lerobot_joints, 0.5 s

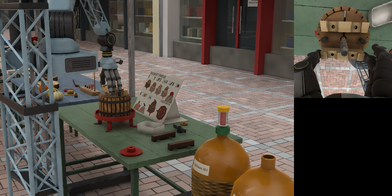R joints -59 50 -22 109 36 28 107, 523 409 245, 0 -1 -100, -9 -100 1, 121, tips 0 -75 176, 30 95 176, 0 70 179, -30 95 176. Torso joints 702. Camera -624 -1579 707, 57 79 -23, 81 -58 -1
{"j1.pos": -58.8, "j2.pos": 49.9, "j3.pos": -21.8, "j4.pos": 109.3, "j5.pos": 36.1, "j6.pos": 27.9, "j7.pos": 106.7, "grip.pos": 80, "thumb_x.pos": 0.0, "thumb_y.pos": -74.7, "thumb_z.pos": 176.4, "index_x.pos": 30.3, "index_y.pos": 94.5, "index_z.pos": 176.2, "middle_x.pos": 0.0, "middle_y.pos": 69.8, "middle_z.pos": 179.1, "ring_x.pos": -30.3, "ring_y.pos": 95.4, "ring_z.pos": 175.7, "t1.pos": 702.3}

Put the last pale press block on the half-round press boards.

{"j1.pos": -57.6, "j2.pos": 51.7, "j3.pos": -20.2, "j4.pos": 108.8, "j5.pos": 36.6, "j6.pos": 26.2, "j7.pos": 105.0, "grip.pos": 70, "thumb_x.pos": 0.0, "thumb_y.pos": -47.6, "thumb_z.pos": 178.3, "index_x.pos": 30.3, "index_y.pos": 94.2, "index_z.pos": 176.4, "middle_x.pos": 0.0, "middle_y.pos": 28.0, "middle_z.pos": 176.7, "ring_x.pos": -30.3, "ring_y.pos": 95.1, "ring_z.pos": 175.8, "t1.pos": 702.3}
